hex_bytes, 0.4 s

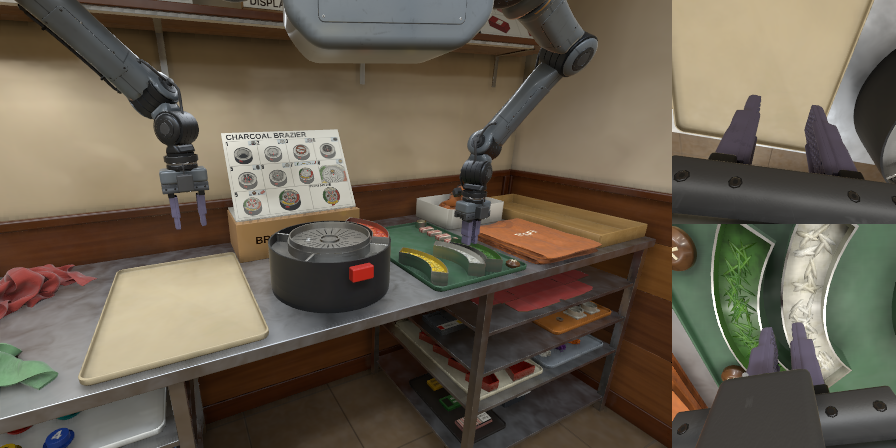R 405 372 1001, 0 100 0, -91 0 -41, 17. L -340 231 767, 0 100 0, 90 0 43, 44. Base. Camera 448, 0 30 95, 100 1 0

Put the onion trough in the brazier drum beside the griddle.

8027FF96C800800800D28800800800800800800897800800800
